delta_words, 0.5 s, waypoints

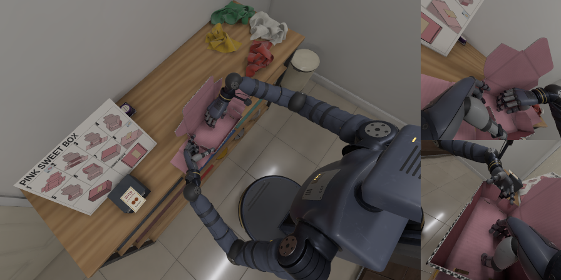R 4 872 437, -2 100 0, -70 -1 -71, 50, tips 15 18 123, 21 85 125, 4 83 125, -12 85 122, -27 87 109. L -71 818 302, 60 14 79, 80 -8 -60, 67, tips 15 12 123, 16 -96 126, 6 -43 74, -10 -40 66, -21 -39 60. Base. Camera 1749, -4 93 36, 100 4 0

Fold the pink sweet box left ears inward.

R right 3 down 16 away 3 tipright 1 open 7t500492501i500499500m500501500r500500500l500500500 L left 4 down 5 away 5 tipaway 1 tipleft 1 close 2t497496500i498498499m500500500r500500500l500500500 B500500500
